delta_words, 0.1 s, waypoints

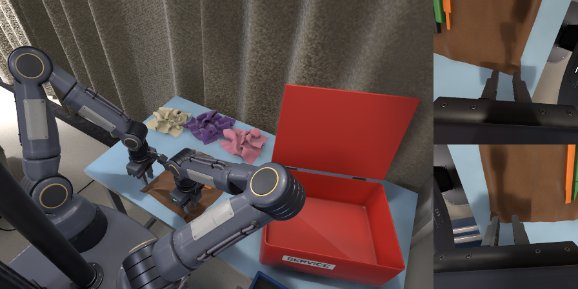R -90 813 499, 0 100 0, 62 0 79, 21. L -254 814 615, 0 100 0, -45 0 -89, 24. Base. Camera 868, 0 72 70, 100 0 0

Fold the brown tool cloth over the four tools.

R left 7 down 5 near 9 ccw 4 L left 7 down 5 near 9 cw 4 B500500500
